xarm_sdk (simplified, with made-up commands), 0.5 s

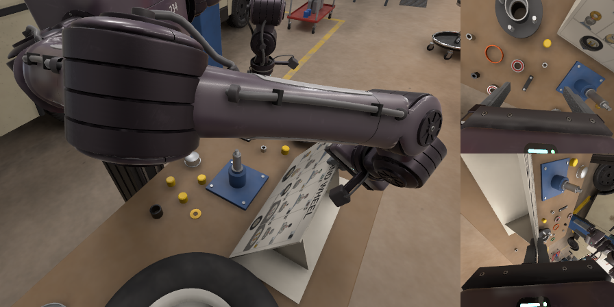R 531 -62 250, -30 59 -75, -84 22 50, 3. L 301 200 180, 0 0 -100, 17 -99 0, 110. Base. Camera 453 -489 664, -25 66 -71, 95 32 -4
right.set_servo_cartesian([530.6, -62.4, 250.3, 146.1, 25.5, -120.9])
right.set_gripper_position(21)
left.set_servo_cartesian([300.9, 200.4, 180.2, -179.9, 0.1, 9.9])
left.set_gripper_position(850)
base.move(0.0, 0.0, 0.0)

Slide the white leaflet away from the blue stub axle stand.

right.set_servo_cartesian([561.8, -71.1, 253.0, 145.9, 25.6, -121.0])
right.set_gripper_position(0)
left.set_servo_cartesian([301.0, 200.3, 180.3, -179.9, 0.1, 9.9])
base.move(-0.3, -0.2, 0.0)
